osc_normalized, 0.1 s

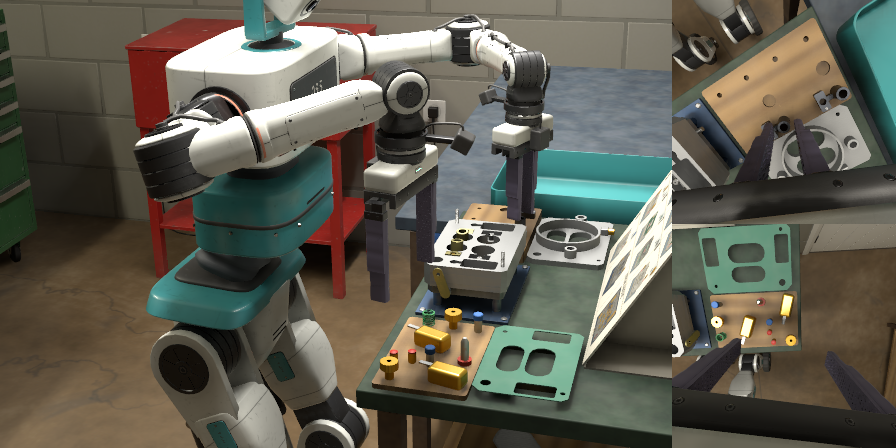R 411 -351 169, 0 0 -100, -15 -99 0, 128. L 463 174 65, 0 0 -100, 35 94 0, 32. Base. Camera 826 -1628 794, -34 86 -38, 93 36 -4

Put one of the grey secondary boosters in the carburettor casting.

[0.000, 0.000, 0.000, 0.000, 0.000, 0.000, -1.00, 0.000, 0.001, -0.026, 0.000, 0.000, 0.000, 0.51, 0.000, 0.000, 0.000]
